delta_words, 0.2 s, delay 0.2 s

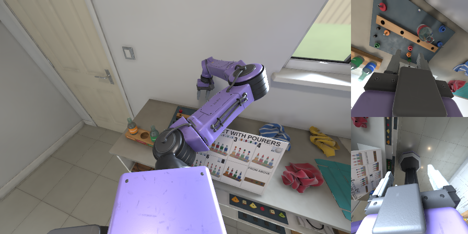R 438 270 -116, 0 100 0, 9 0 -100, 94. L 179 470 640, -1 100 0, 100 1 -3, 46. Base. Head 85 46. Camera 703, 0 72 70, 100 0 0

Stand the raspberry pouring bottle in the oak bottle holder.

R right 0 tipaway 0 L right 58 down 27 away 37 cw 1 B500500500 E499500
